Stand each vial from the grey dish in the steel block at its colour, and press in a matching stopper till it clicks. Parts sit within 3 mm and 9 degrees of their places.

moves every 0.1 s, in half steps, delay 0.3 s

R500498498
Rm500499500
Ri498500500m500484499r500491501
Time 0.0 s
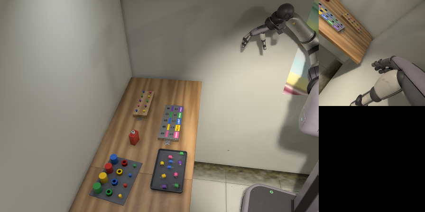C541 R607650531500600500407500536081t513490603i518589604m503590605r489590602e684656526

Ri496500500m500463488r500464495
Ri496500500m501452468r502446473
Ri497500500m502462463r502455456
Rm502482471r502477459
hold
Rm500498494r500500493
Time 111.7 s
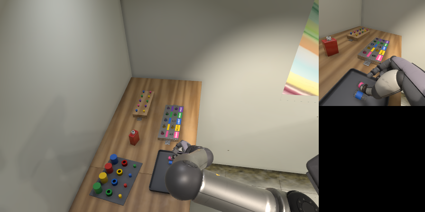C541 R502706414437577512519500598009t513523605i513555606m506536563r492534556e507626332

R490528479484500503500e502500514
R496524487
R498516486
R497508482
R496502478
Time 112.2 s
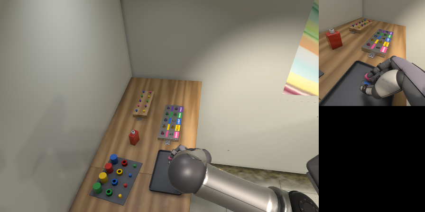C541 R499711409435576502519513597009t513523605i513555606m506536563r492534556e509624335

R498500476
R498498476
R498496476
R497490482502500500500i499501499
R501480492504500499500
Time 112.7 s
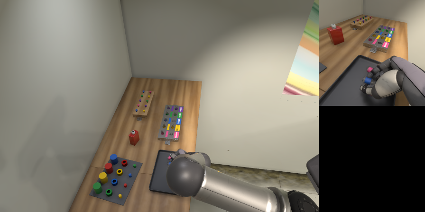C541 R499713406435576502519514597009t513523605i513555606m506536563r492534556e508624332

R505472507510500498500
R512468522516500497500
R516470532520500496500i500500501e492516489
R516474532520500496500e490524492
R510482523516500497500
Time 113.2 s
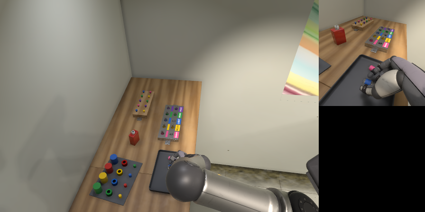C541 R499710404435576504519511598010t513523605i513555605m506536563r492534556e508623329

R506490511
hold
hold
hold
R497508484500498500500t500497500i500503500
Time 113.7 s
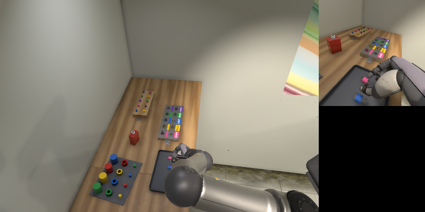C541 R501706410437577512519500598010t513523605i513555606m506536563r492534556e506626328

R493520473500496500500
R491534463
R492542465500496502500
R495544474
R498538486500498500500
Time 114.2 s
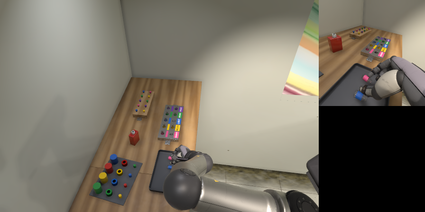C541 R500709407437577511517500598014t513521605i513558606m506536563r492534556e506628326

R499524494500498500500
hold
hold
hold
Rt500505500i500494500
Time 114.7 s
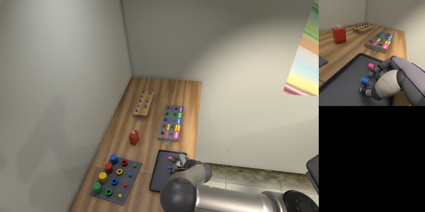C541 R499716404436577510516500599014t513520605i513558606m506536563r492534556e504634325

Rt499506500i500493500
Ri500493500
Rt500505500i501492500
Rt500505500i501493500
Rt500501499
Rt500505498i501493497m500500499r500500499
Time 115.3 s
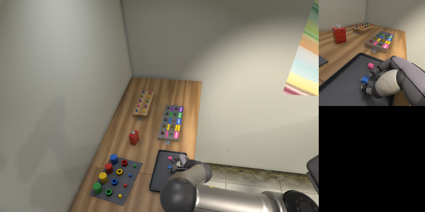C541 R500716404436577510516500599006t513525605i513552606m506536563r492534556e504634325

Rt500509497i501490496m500500497r500500497
Rt500508498i501494497
Rt500507498i501496498m500500497
Rm500500497r500500498
Rr500500498
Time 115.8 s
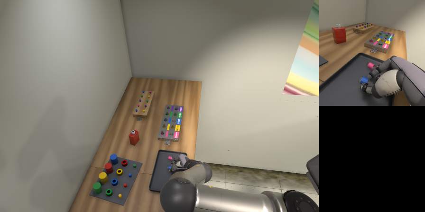C541 R500716404436577510516500599004t513525604i513548606m506536561r492534554e504634325

Rt500505499m500500498r500500498
hold
hold
R500480498m500500499r500501499e503488493
R500462500500498498500e507472493
